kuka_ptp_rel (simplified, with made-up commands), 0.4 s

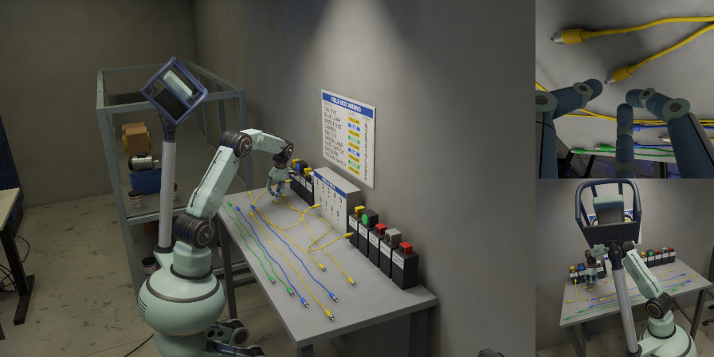R joints -26 27 78 10 66 159, 471 290 63, -11 22 -97, -75 -66 -6, 20, tips 0 -34 147, 9 5 147, -9 5 146. Torso joints 149. Base. Camera -449 -1506 937, 41 84 -37, 88 -46 -7

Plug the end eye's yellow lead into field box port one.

PTP_REL {A1 0.10, A2 0.43, A3 1.69, A4 0.19, A5 -2.07, A6 -0.51}
